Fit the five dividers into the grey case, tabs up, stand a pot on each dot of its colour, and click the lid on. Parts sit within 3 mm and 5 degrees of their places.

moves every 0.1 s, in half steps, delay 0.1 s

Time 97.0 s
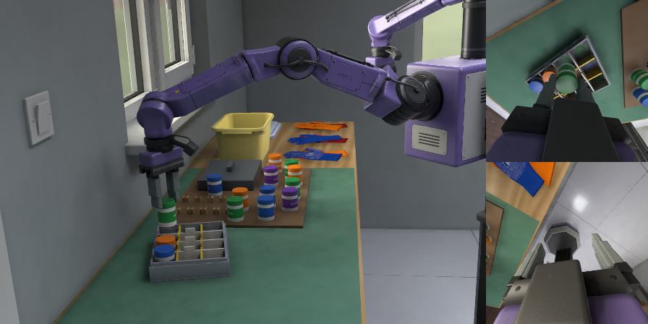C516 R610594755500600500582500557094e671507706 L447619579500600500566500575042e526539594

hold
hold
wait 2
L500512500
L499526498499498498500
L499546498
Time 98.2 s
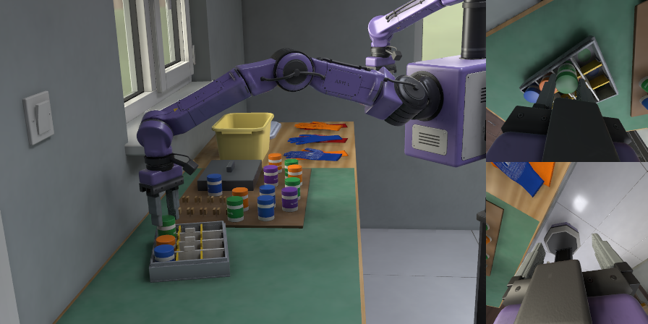C516 R610594755500600500582500557094e671507706 L447631578501600500565500576042e524547594

L500526500501500502508
L502510499
L502488499
L503468507500500500500
L517450532
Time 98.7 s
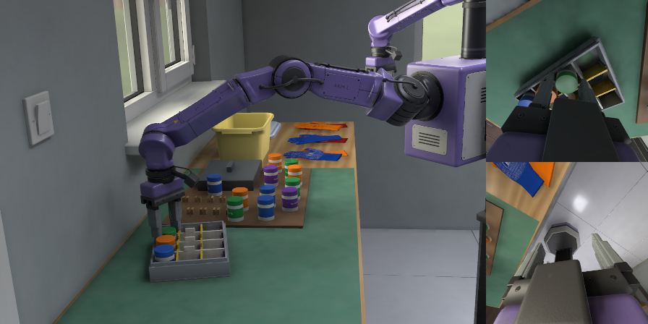C516 R610594755500600500582500557094e671507706 L447637578500600500565500576050e523550593

L537444562
L558452592e537398558
L574464611500500500504
L582480623
L583490626
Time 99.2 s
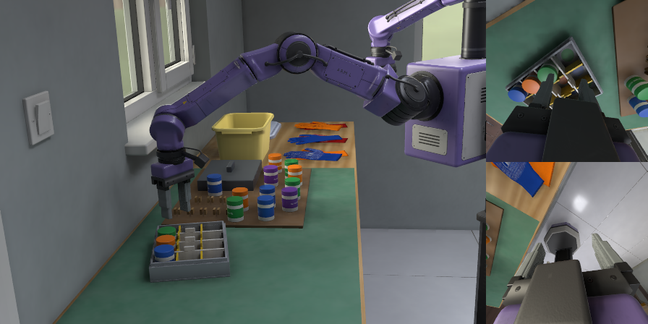C516 R610594755500600500582500557094e671507706 L454628590500600500565500576051e528535600

L584496628
L584498628
L585500630
L585500630
L584500633
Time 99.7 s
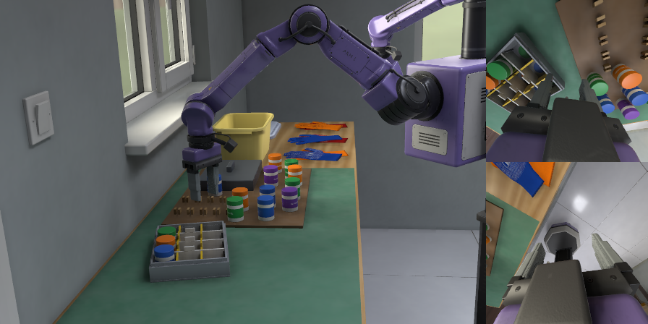C516 R610594755500600500582500557094e671507706 L470627614500600500565500576054e537521614

L583502631
L583502631
L585502630
L583500631
L583500631e556490570
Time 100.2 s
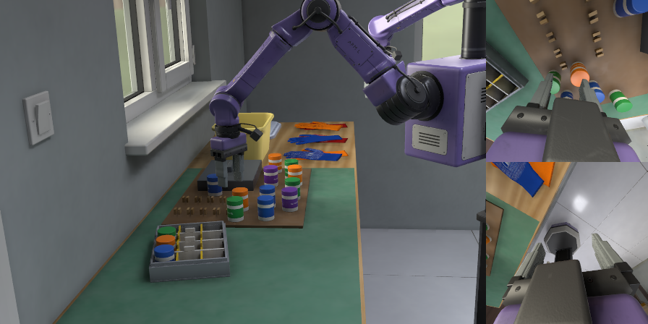C516 R610594755500600500582500557094e671507706 L486627639500600500565500576054e547516627

L582500629500502500500e556494570
L582500629e557498568
L582500629e556502564
L582500629e556506560
L582500629e555510558
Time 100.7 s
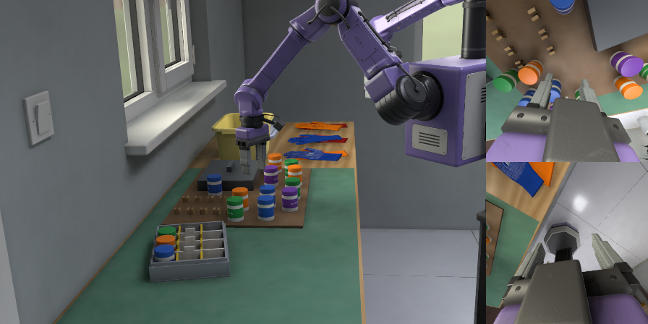C516 R610594755500600500582500557094e671507706 L502627664499600499566501575054e558514641

L583500631e554514556
L583500631e554518556
L584502628e551522555
L582504627502502499500
L578506620e529526542
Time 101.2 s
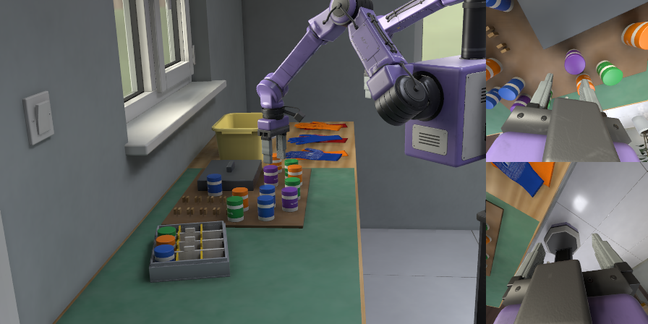C516 R610594755500600500582500557094e671507706 L518627689499600499566501575054e569517652

L564510600e515524531
L547512573e501518520
L527510542e494512510
Le495506503
hold
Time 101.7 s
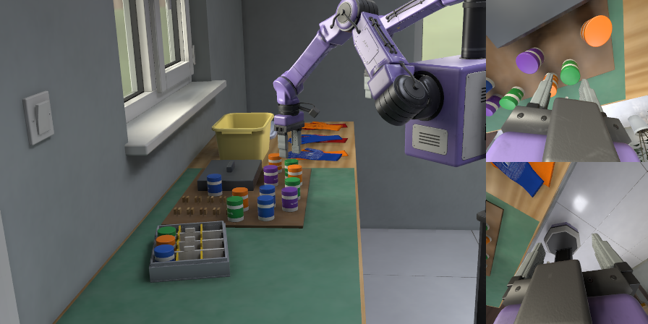C516 R610594755500600500582500557094e671507706 L530629708500600499566501575054e573521659

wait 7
L499500498
hold
hold
L500508500
L500518500
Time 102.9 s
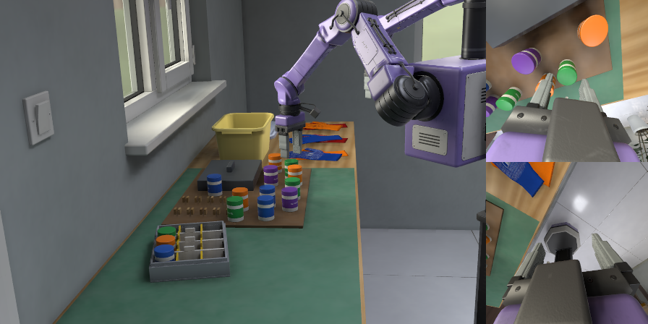C516 R610594755500600500582500557094e671507706 L530629708500600500566500575054e573521658

L500532500
L500540500
L500538500
L500530500
L500518500
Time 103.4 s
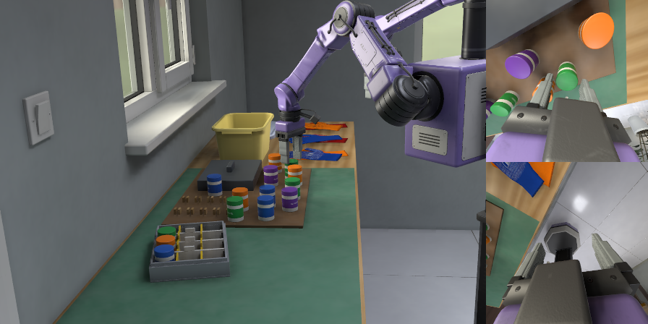C516 R610594755500600500582500557094e671507706 L530635708500600500566500575054e571524660

hold
hold
L500500500500500500460
L500500500500500500460
L500500500500500500460
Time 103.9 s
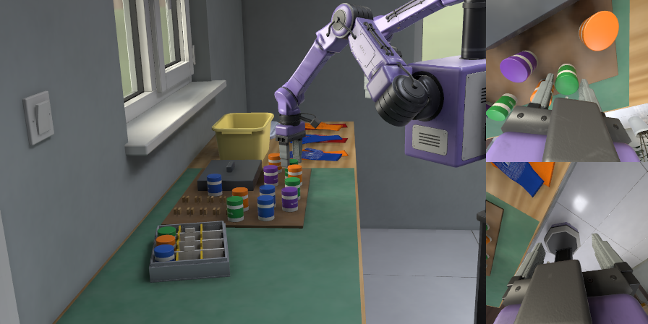C516 R610594755500600500582500557094e671507706 L530637708500600500566500575043e571525661

L500500500500500500490
L500498500500500500490
L500484500500500500490
L499466498
L495432494
L487408482
L469400455
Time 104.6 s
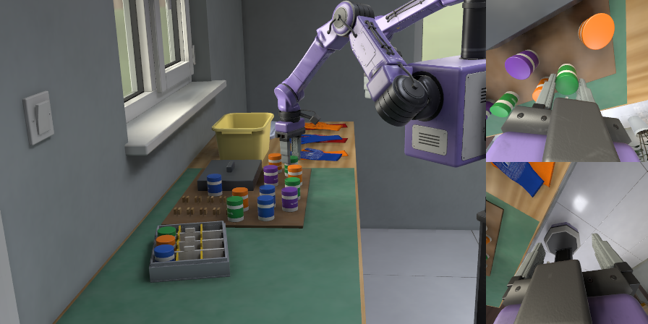C516 R610594755500600500582500557094e671507706 L530633708500600500566500575042e571523659

L448412425
L431436400499502498500
L420458385
L415478379e462472440
L414490377500502500500
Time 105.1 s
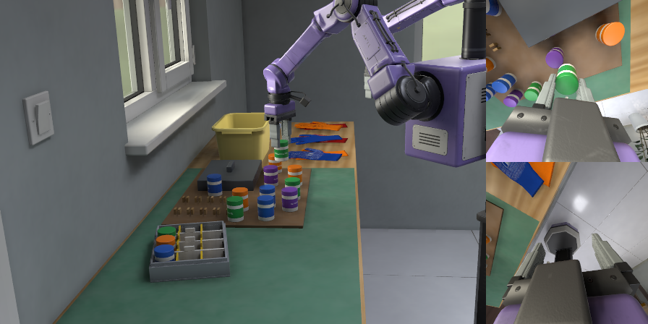C516 R610594755500600500582500557094e671507706 L521617695500600500567500574042e569513647

L413496375498502501500
L415500375
L412500374498502501500
L414500373
L412500374500502500500
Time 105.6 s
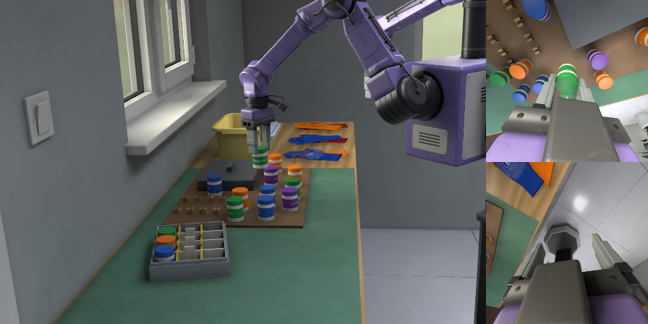C516 R610594755500600500582500557094e671507706 L503616671500600500568500573042e560510636

L413500375498504501500
L413500375
L413500375
L412500374
L412500374500502500500
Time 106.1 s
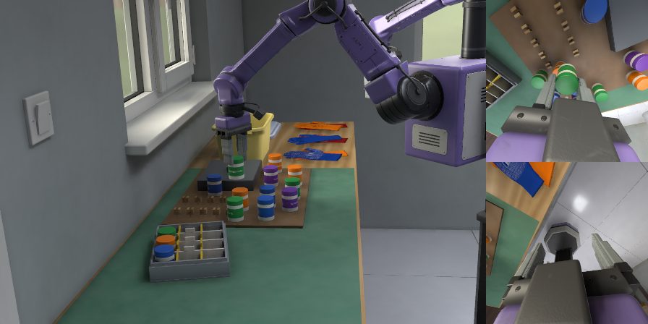C516 R610594755500600500582500557094e671507706 L486616647501600500569500572042e550512624

L412500374
L412502374
L413502375499502503500
L415502375
L415502375499502503500
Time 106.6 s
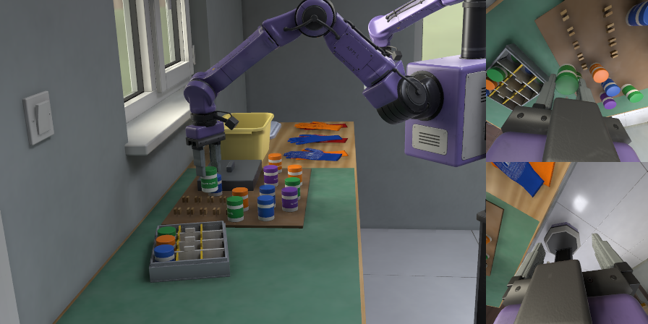C516 R610594755500600500582500557094e671507706 L469616623501600501570499571042e540518611

L415502375498502501500
L414508377498502501500
L417514384
L435522407
L455526435
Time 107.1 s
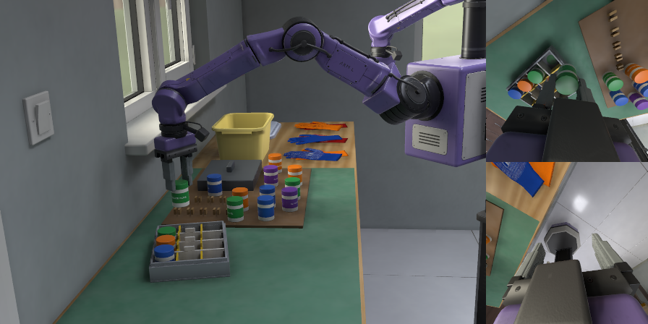C516 R610594755500600500582500557094e671507706 L452617600501600500571499570042e530531600

L475520463
hold
hold
hold
hold
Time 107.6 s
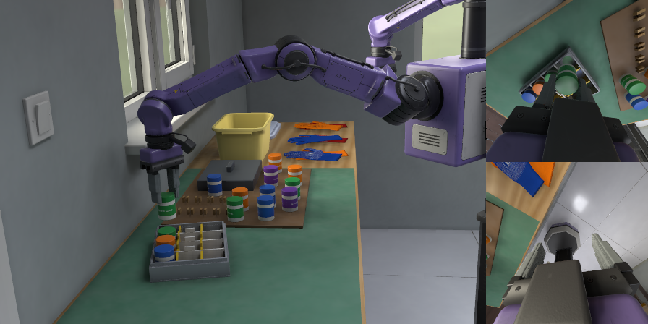C516 R610594755500600500582500557094e671507706 L446621591500600500571500570042e526540597

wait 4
L501498502
hold
hold
L502512504500502500500
L502526504
L502548504
L501564502501502502500
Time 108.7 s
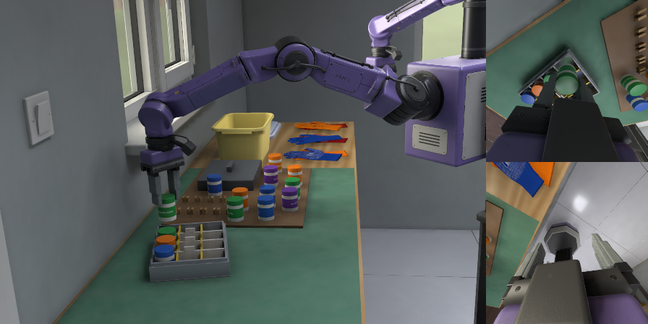C516 R610594755500600500582500557094e671507706 L446623592500600500572500570042e525540597

L501574502
L500574500
L500562500
L500544500500500500510
L500526500500500500508
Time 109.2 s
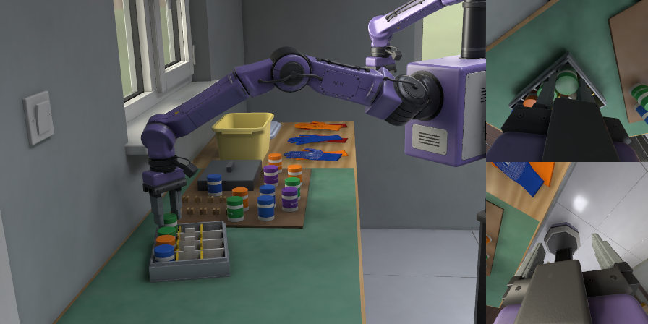C516 R610594755500600500582500557094e671507706 L446636592500600500572500569042e523546597

hold
hold
L501498502
L501482502
L504462503
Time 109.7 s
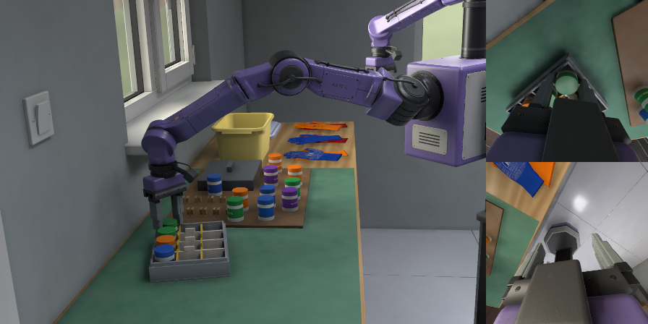C516 R610594755500600500582500557094e671507706 L446638592500600500572500569050e522548597

L515432513
L534412528500500500504
L564418554
L589440574
L611466591
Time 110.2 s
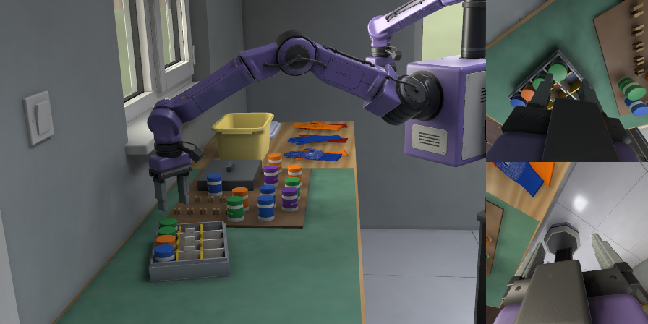C516 R610594755500600500582500557094e671507706 L452626597499600500572500569054e527537598

L620482597
L624492600
L627496601
L628500603
L628500603
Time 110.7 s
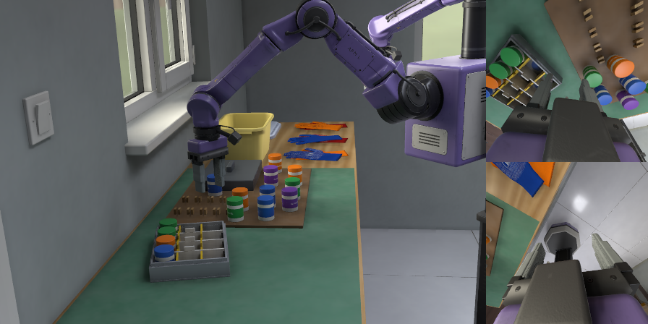C516 R610594755500600500582500557094e671507706 L474622616499600500572501569054e540518607

L626500604
L626500604
L627502605
L627502605
L627504605
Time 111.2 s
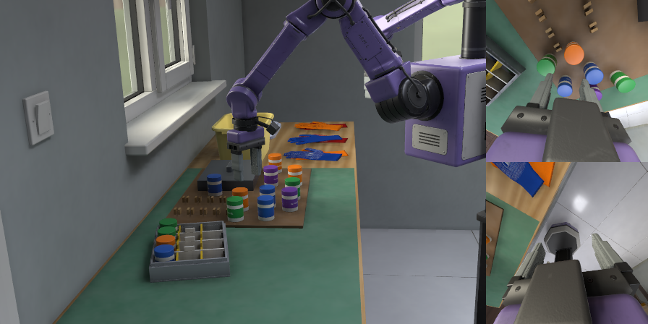C516 R610594755500600500582500557094e671507706 L498622635499600500572501569054e554508617

L626506604e572480556
L622514601e565488557
L617524594e556496555
L592534575e532504549
L566538553e512510539
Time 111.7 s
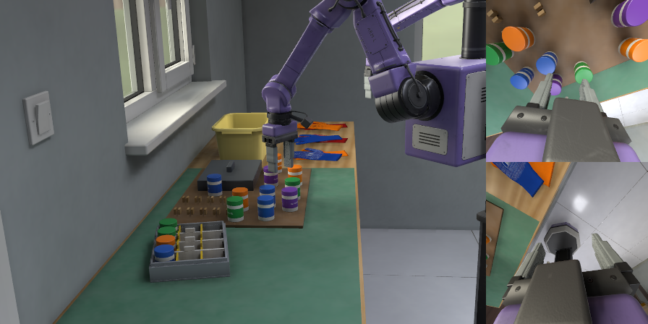C516 R610594755500600500582500557094e671507706 L521624655499600499572501569054e568504628

L536530529e498510523
L518520514e494506512
Le495504503
hold
hold
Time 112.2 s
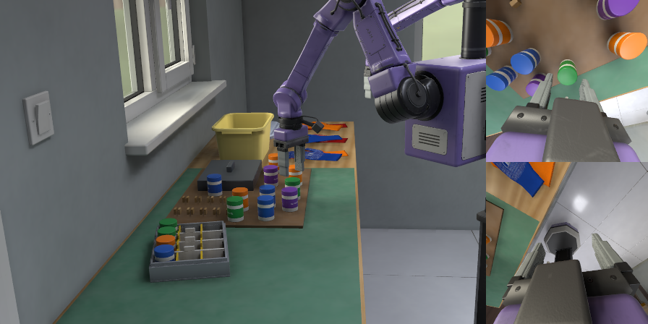C516 R610594755500600500582500557094e671507706 L528629660500600500572500569054e569505634

hold
hold
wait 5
L500508500
L500516500
L500528500
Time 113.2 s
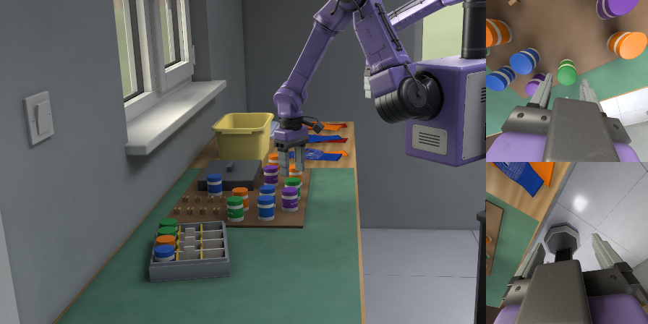C516 R610594755500600500582500557094e671507706 L528629660500600500572500569054e569506633

L500534500
L500534500
L500528500
hold
hold
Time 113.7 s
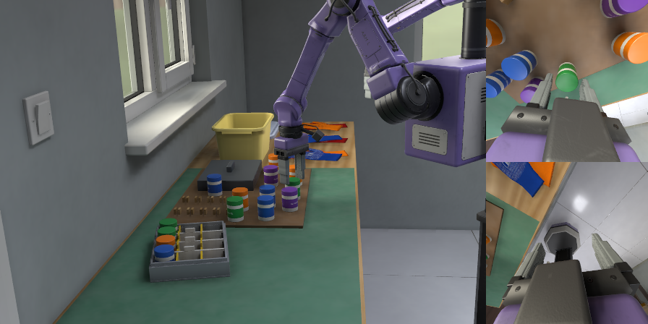C516 R610594755500600500582500557094e671507706 L528635660500600500572500569054e565508636

hold
L500500500502502499460
L500500500500502500460
L500500500500500500460
L500500500500500500490
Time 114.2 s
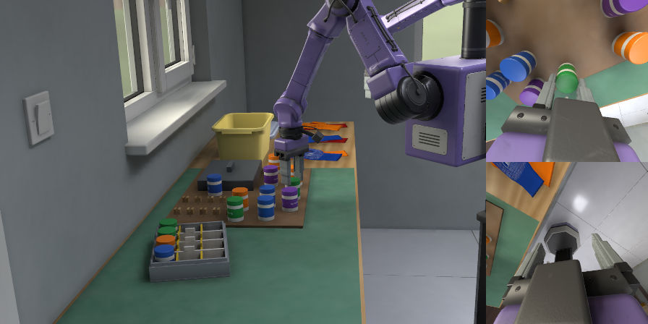C516 R610594755500600500582500557094e671507706 L528636660500600500573500569042e564509636

L500498500500500500490
L500484500500500500490
L499464498
L496430491500496500500
L489404477500492500500
L470400448500486500500
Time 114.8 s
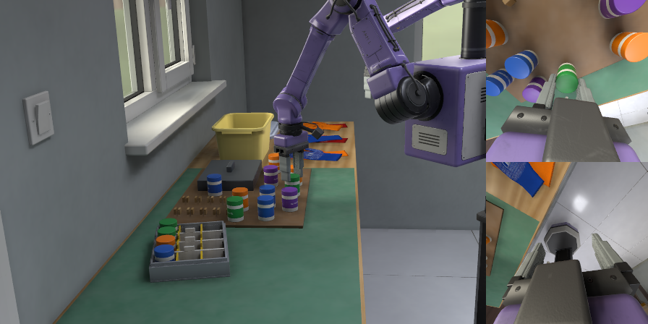C516 R610594755500600500582500557094e671507706 L527632659500600500572500569042e567507634

L453412416500480500500
L435438389499476498500
L426462374499474498500e492492460
L420482368499474498500e481502489
L421492365498472501500e473512513
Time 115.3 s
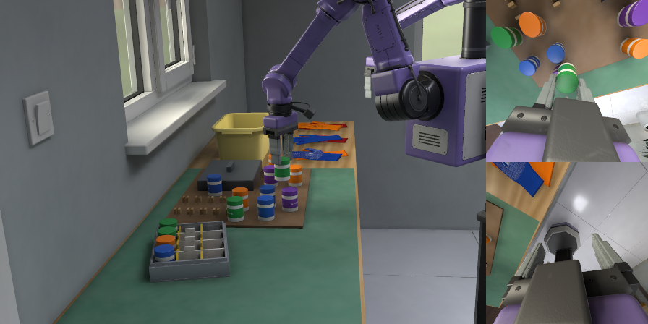C516 R610594755500600500582500557094e671507706 L518616644500600501563499577042e572501621

L420498363498472501500e462520527
L420498363498472501500e450522520
L418500362498472501500
L417500360498470501500
L417502360496470502500
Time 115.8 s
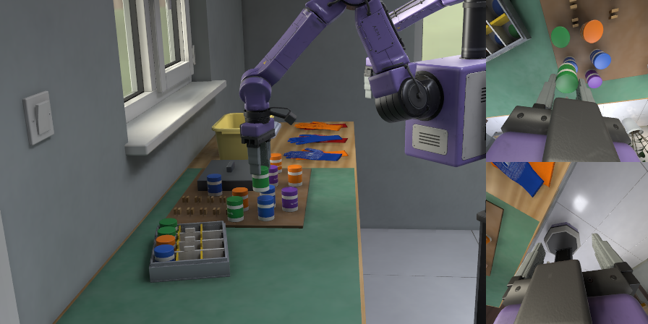C516 R610594755500600500582500557094e671507706 L503615619501600501548499588042e565504623

L419500359496470502500
L419500361496470502500
L419500361498470501500
L419502361498470501500
L419502359498472501500
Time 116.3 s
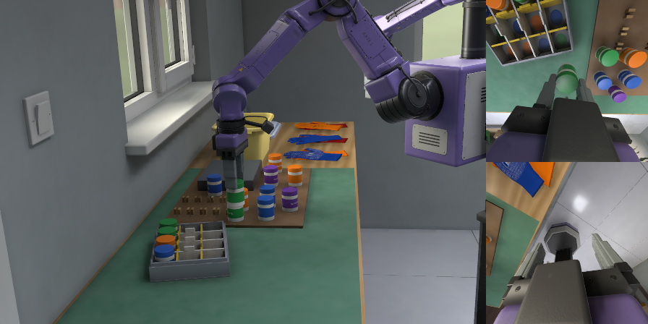C516 R610594755500600500582500557094e671507706 L488615596501600501532499595042e551510613

L419504359498472501500
L419504359498474501500
L420510363498474501500
L426516369498476501500
L440524395497482504500
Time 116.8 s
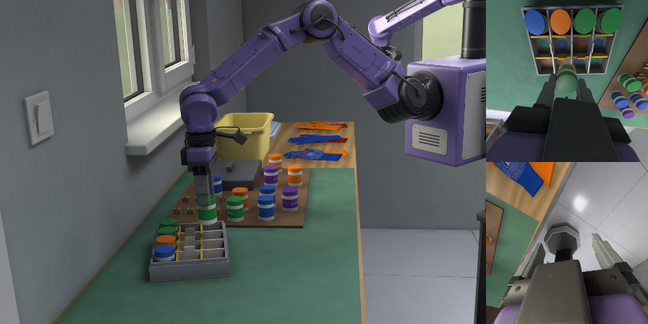C516 R610594755500600500582500557094e671507706 L471615567501600501512499599042e537522599

L458526423497486504500
L475522457
hold
hold
hold
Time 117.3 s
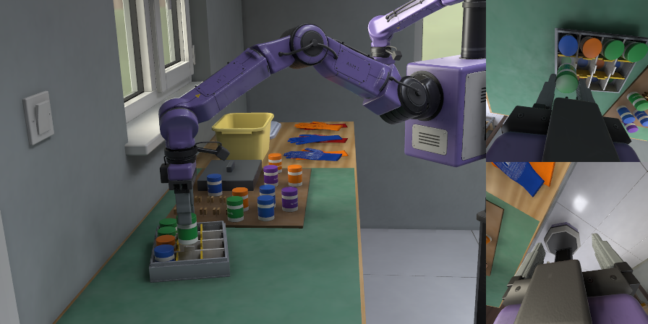C516 R610594755500600500582500557094e671507706 L462619553500600500503500600042e531533590

hold
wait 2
L502510499
L504524498500498500500
L504546498
L502564499
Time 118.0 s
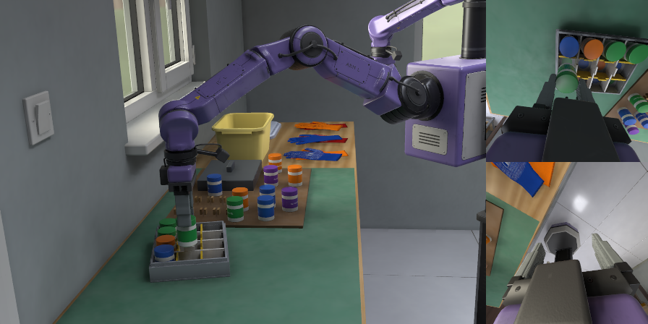C516 R610594755500600500582500557094e671507706 L462621552500600500502500600042e530534589

L502574499
L501576497
L500562500500500500500
L502546499500500500510
L501526502500500500508
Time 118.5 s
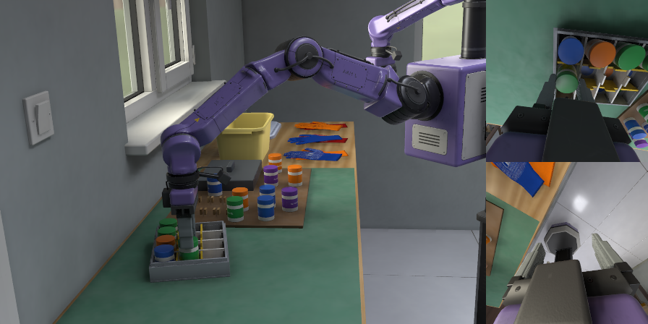C516 R610594755500600500582500557094e671507706 L462634552500600500502500600042e528540588

L502512499
hold
L500498500
L500484500
L503468505e504482513
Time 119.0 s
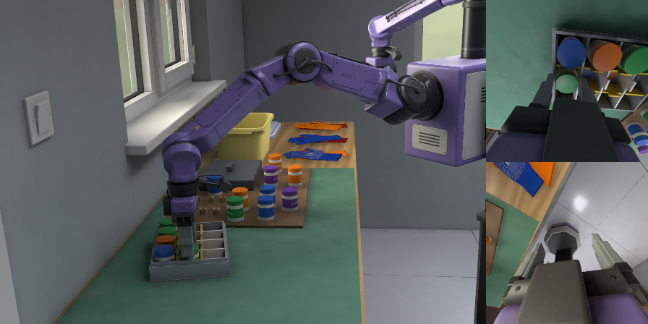C516 R610594755500600500582500557094e671507706 L463637552500600500502500600050e527542587

L515452531e514454533
L530444561500500500504e523430553
L545452594e531416569
L558466616e538416579
L565482629e540424583
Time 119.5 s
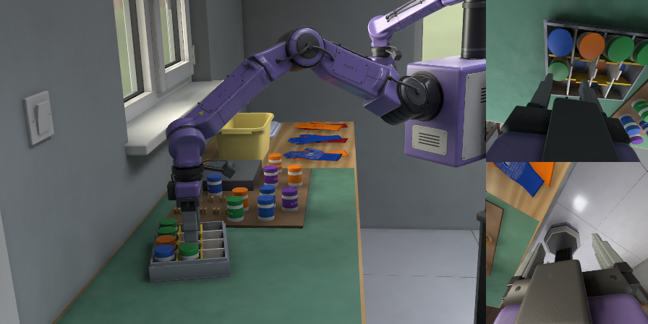C516 R610593755500600500582500557094e671507706 L466630559500600500502500600054e530533594

L567490634e543434584
L567496634e545442583
L568498636
L568500636502502499500
L568500636
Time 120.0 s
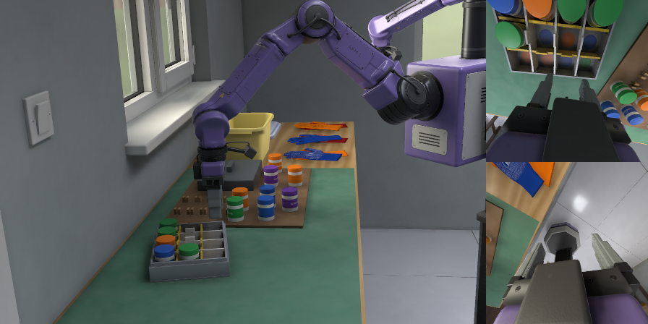C516 R610594755500600500582500557094e671507706 L478627584500600500501500600054e539520610

L568500636
L568500636
L568500636
L568500636
L567500634
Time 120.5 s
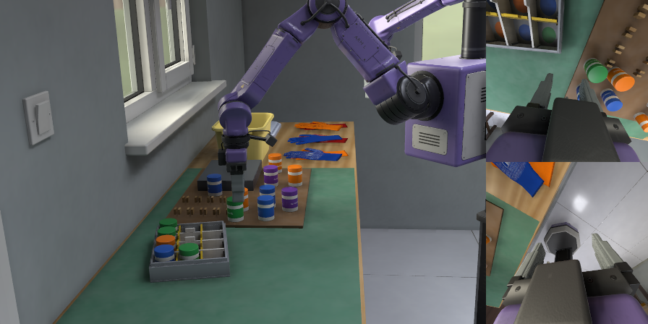C516 R610594755500600500582500557094e671507706 L491627610499600500502500600054e549513624

L567502634e562492572
L566504632
L563506625
L551510604
L537512576
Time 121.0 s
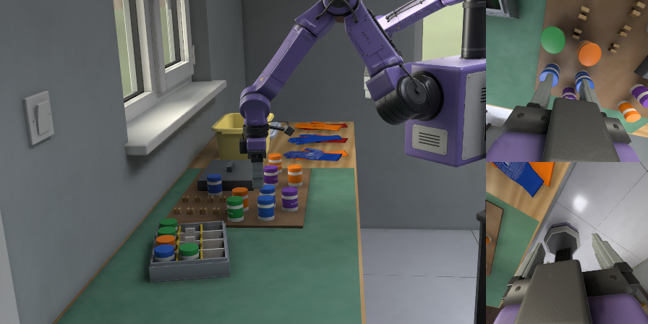C516 R610594755500600500582500557094e671507706 L504627635499600500502500600054e561511638

L522510545
hold
hold
hold
hold
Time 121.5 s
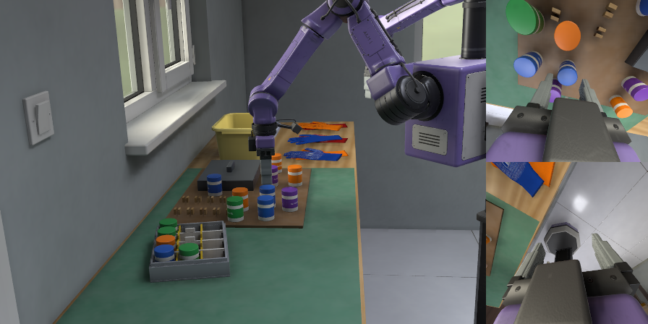C516 R610594755500600500582500557094e671507706 L509629645500600500502500600054e565511642

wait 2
L500508500
L501516502
L501528502
L501534502
L500534500
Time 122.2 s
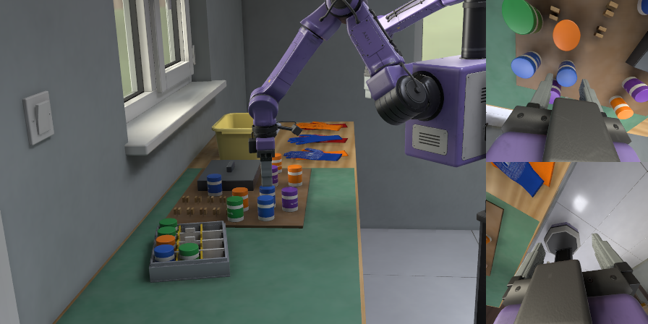C516 R610594755500600500582500557094e671507706 L509631645500600500502500600054e563512642

L500526500500502500500
L502516499
hold
hold
L500502500500500500460
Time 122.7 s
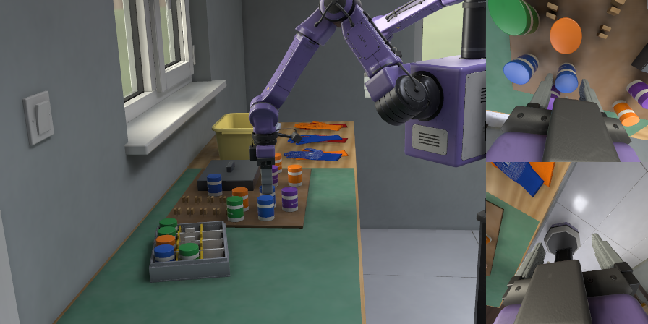C516 R610594755500600500582500557094e671507706 L509636645500600500503500600054e560514643

L500500500500500500460
L500500500500500500460
L500500500500500500490
L500498500500500500490
L500486500500500500490
L500468500
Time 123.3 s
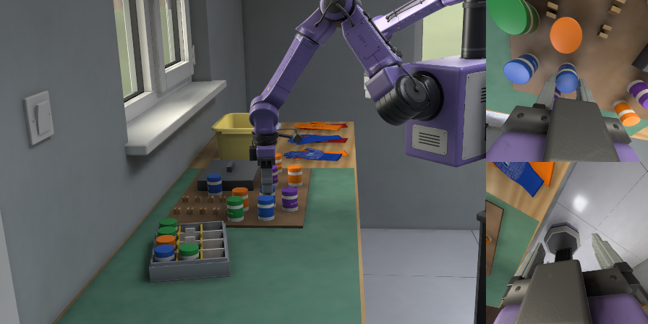C516 R610594755500600500582500557094e671507706 L509636645500600500503500600042e560514643

L496436495500504500500
L490410485500508500500
L475402459500514500500
L461410428500520500500e516470455
L443434401500524500500e487480446
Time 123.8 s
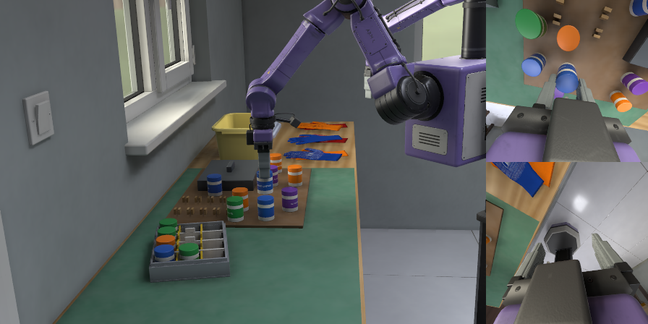C516 R610594755500600500582500557094e671507706 L507622642500600501508499600042e566509639

L433456386498526501500e464490440
L429478377497528499500e447500432
L427488373498530501500e438506428
L426496371498532501500
L426498371498532501500
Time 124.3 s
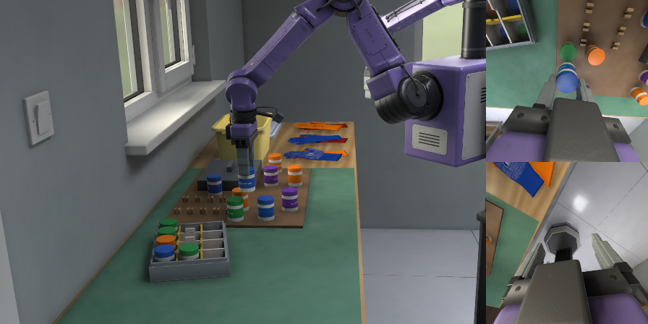C516 R610594755500600500582500557094e671507706 L494615620501600501526499597042e560507627

L426500369498532501500
L426502371498532501500e439532429
L426502369498532501500e439540438
L426502371498532501500e441546442
L426502371498530501500e439552447
